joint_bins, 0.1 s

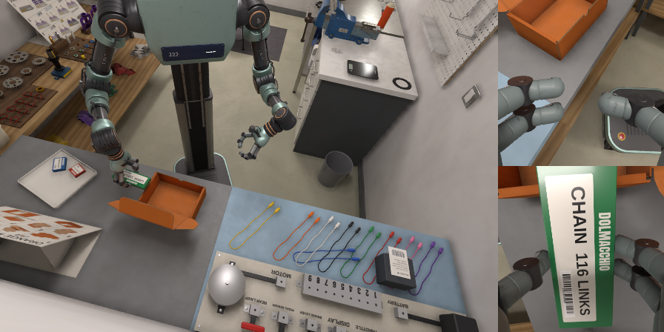R joints -13 30 113 33 -93 47, 366 -333 972, 6 8 -100, 82 -58 0, 50, tips 0 -33 145, 12 34 146, -12 34 146. L joints -3 15 111 64 -96 15, 398 125 1070, 2 -74 -67, -100 0 -3, 26, tips 0 22 129, 12 -21 131, -12 -21 131. Torso joints 921. Base. Camera 1003 -99 1914, -51 24 -83, 28 96 10

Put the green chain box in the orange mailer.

137 105 123 106 121 117 70 128 128 128 128 128 128 128 128 128 128 128 128 128 128 128 53 128 128 128 128 128 128 128 128 128 128 128 128 128
